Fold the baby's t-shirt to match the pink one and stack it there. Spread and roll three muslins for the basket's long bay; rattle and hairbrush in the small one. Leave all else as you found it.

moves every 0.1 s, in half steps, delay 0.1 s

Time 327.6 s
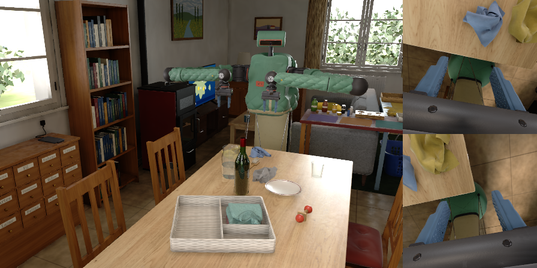C518 R544636811500600500409500541061e447589892 L617636780500600500409500542061e736587745

B499517500
B499527499
B499536499
B499545500
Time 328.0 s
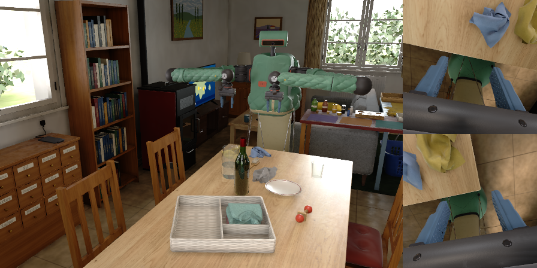C518 R551636809500600500409500541061e454589888 L624636778501600500409501542061e744587742

B498551500
B498556499
B498558499
B498560500
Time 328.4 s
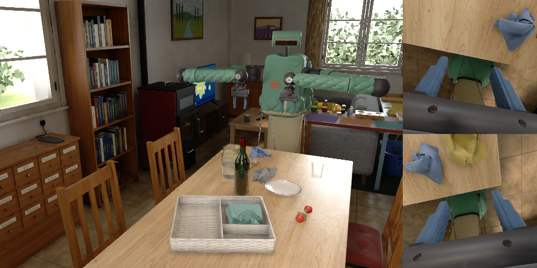C518 R572635800500600500409500541061e473589881 L646636768500600500409500542061e763587734

B498562500
B498559500
B498556500
B499550500
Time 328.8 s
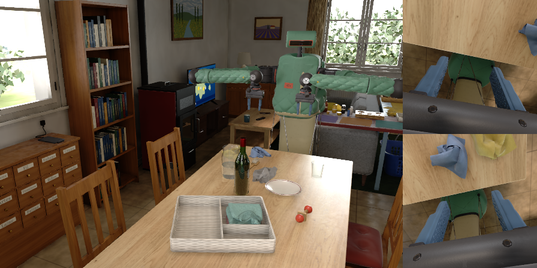C518 R596636790500600500409500541061e497589872 L669636759500600500409500542061e786587724

B499543500
B499535500
B499526500
B499518500
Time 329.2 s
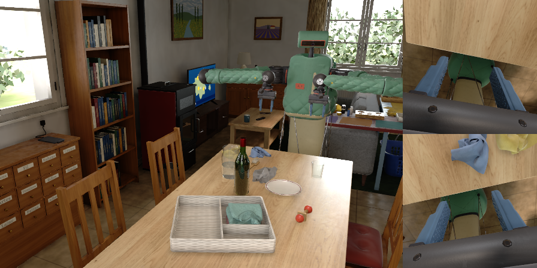C518 R612635783500600500409500541061e514589865 L685636752500600500409500543061e803587716

hold
hold
hold
hold
